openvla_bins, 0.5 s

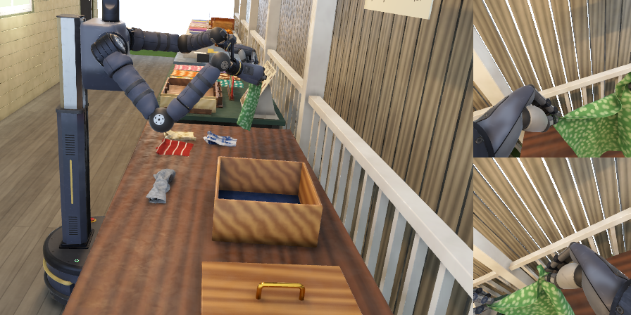R 91 -331 1983, 25 11 96, 95 17 -26, 0, tips 14 39 126, 23 50 126, 5 50 126, -10 43 56, -22 42 51. L 68 -391 2174, 28 96 -6, -96 27 -6, 0, tips 13 -41 125, 24 -47 125, 4 -49 126, -10 -43 56, -22 -42 51. Base. Camera 686, 8 -94 -33

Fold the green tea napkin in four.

128 128 128 128 128 128 0 128 128 128 128 128 128 128 128 128 128 128 128 128 128 128 128 128 128 128 128 128 0 128 128 128 128 128 128 128 128 128 128 128 128 128 128 128 128 128 128
